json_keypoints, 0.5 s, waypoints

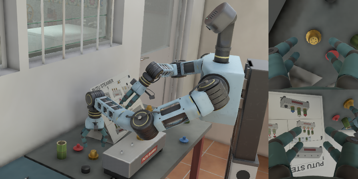R 475 -95 206, 56 14 -82, 2 98 18, 46, tips 19 -31 131, 19 31 131, -19 31 131, -19 -31 131. L 563 125 79, 0 0 -100, 92 40 0, 62, tips 19 39 131, 19 -39 131, -19 -39 131, -19 39 131. Base. Camera 119 1395 826, 20 -92 -33, -97 -23 7
{"right": {"points": [408.5, -112.0, 304.2, 474.5, -128.0, 199.9, 475.8, -63.0, 211.7], "thumb": [18.5, -30.9, 131.2], "index": [18.6, 31.4, 130.8], "middle": [-18.6, 30.7, 131.4], "ring": [-18.6, -31.3, 130.8]}, "left": {"points": [563.2, 125.6, 198.6, 600.7, 141.5, 78.5, 525.4, 109.1, 78.7], "thumb": [18.6, 38.8, 130.9], "index": [18.6, -39.3, 131.3], "middle": [-18.6, -39.3, 131.3], "ring": [-18.6, 39.1, 131.1]}, "base": [0.0, 0.0, 0.000]}

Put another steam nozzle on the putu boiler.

{"right": {"points": [408.4, -112.1, 304.3, 474.4, -127.8, 200.0, 475.7, -63.2, 211.8], "thumb": [18.6, -31.4, 131.4], "index": [18.6, 31.2, 130.8], "middle": [-18.6, 30.6, 131.4], "ring": [-18.6, -32.0, 130.6]}, "left": {"points": [564.0, 126.2, 148.5, 594.0, 139.0, 28.4, 533.6, 112.9, 28.6], "thumb": [18.6, 29.9, 130.9], "index": [18.6, -31.0, 131.3], "middle": [-18.6, -31.0, 131.3], "ring": [-18.6, 30.7, 131.2]}, "base": [-0.1, 0.1, 0.000]}
